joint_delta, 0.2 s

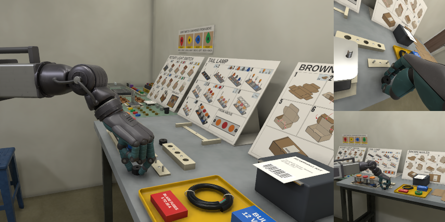R joints 16 93 96 -5 -55 8, 712 -187 18, 1 0 -100, 92 -39 1, 18, tips 15 28 122, 24 62 123, 7 61 123, -9 30 75, -17 31 66. Torso joints 510. Base. Camera 727 -732 282, 9 97 -23, 100 -9 3

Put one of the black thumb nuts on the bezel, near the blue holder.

R500500500500500500485t501510498i499496499m500495498r500499496l501500496 B500500500
